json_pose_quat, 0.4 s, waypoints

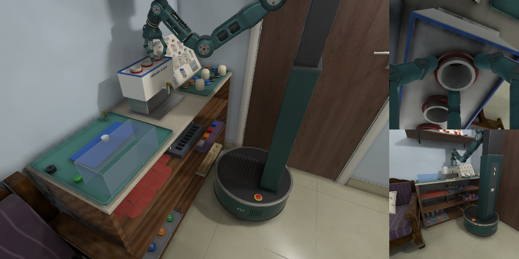R 604 143 1019, 0 0 -100, -99 14 0, 54, tips 0 -32 152, 32 19 152, -32 18 152. Base. Camera -75 1032 1362, 36 -71 -61, -90 -44 -2
{"arm": {"position": [0.604, 0.143, 1.019], "rotation": [0.000, -0.655, 0.756, 0.001], "gripper": 0.054, "thumb": [0.000, -0.032, 0.152], "index": [0.032, 0.019, 0.152], "middle": [-0.032, 0.018, 0.152]}, "base": [0.000, 0.000, 0.000]}

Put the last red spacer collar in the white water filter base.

{"arm": {"position": [0.604, 0.143, 1.016], "thumb": [0.000, -0.033, 0.152]}}
